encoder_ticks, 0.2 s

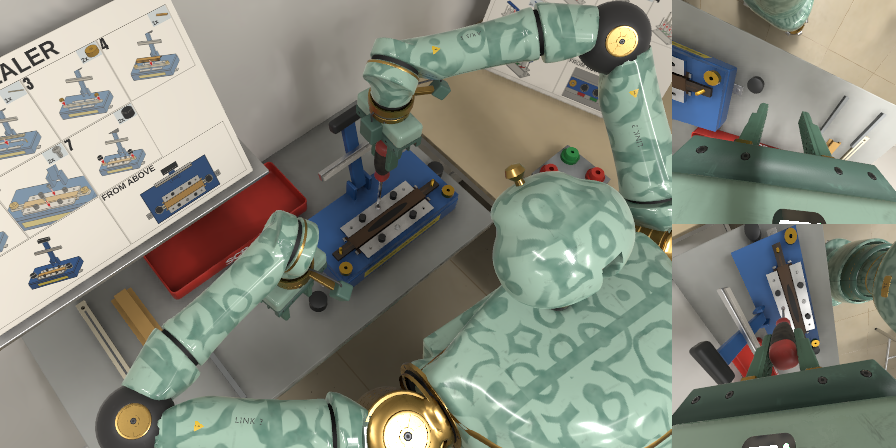R joints 148 7 -124 89 -64 87 122, 467 -20 234, -2 1 -100, -100 -2 2, 29. L joints 121 61 -98 136 -111 109 -124, 359 231 142, 1 0 -100, -28 96 0, 44. Torso joints 267. Base. Camera 1 392 1096, 41 -27 -87, -55 -83 1
3729,2124,640,3057,1318,3042,3439,29,3429,2740,930,3596,781,3290,636,44,267,0,0,2048

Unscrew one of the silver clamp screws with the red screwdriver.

3744,2119,620,3066,1348,3017,3646,0,3429,2739,930,3595,781,3290,636,44,268,0,0,2048
